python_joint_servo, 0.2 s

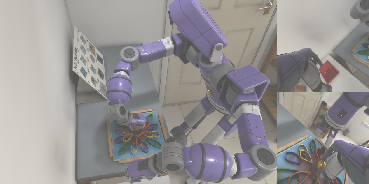R joints 116 12 -103 71 -57 95 61, 449 -15 69, 2 -2 -100, -100 6 -2, 15, tips 15 26 124, 16 67 125, 6 45 63, -10 43 56. L joints 118 64 -77 94 90 -64 0, 578 283 221, 1 0 -100, -87 50 -1, 41, tips 15 -8 124, 15 -85 125, 6 -43 74, -10 -41 66. Torso joints 392. Base. Camera 742 635 1106, -29 -61 -74, -90 43 -1
right.servo_j([2.032, 0.208, -1.794, 1.246, -0.999, 1.653, 1.068])
right.gripper.move(0.015)
right.move_thumb(0.015, 0.026, 0.124)
right.move_index(0.016, 0.067, 0.125)
right.move_middle(0.006, 0.045, 0.063)
right.move_ring(-0.010, 0.043, 0.056)
left.servo_j([2.061, 1.124, -1.348, 1.640, 1.573, -1.123, -0.008])
left.gripper.move(0.041)
left.move_thumb(0.015, -0.008, 0.124)
left.move_index(0.015, -0.085, 0.125)
left.move_middle(0.006, -0.043, 0.074)
left.move_ring(-0.010, -0.041, 0.066)
torso.move(0.392)
base.move(0.000, 0.000, 0.000)

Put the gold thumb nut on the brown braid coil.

right.servo_j([2.016, 0.362, -1.764, 1.371, -0.947, 1.411, 1.431])
right.gripper.move(0.000)
right.move_thumb(0.017, 0.034, 0.122)
right.move_index(0.016, 0.059, 0.123)
right.move_ring(-0.010, 0.044, 0.056)
left.move_thumb(0.015, -0.009, 0.124)
left.move_middle(0.006, -0.043, 0.075)
left.move_ring(-0.010, -0.040, 0.065)
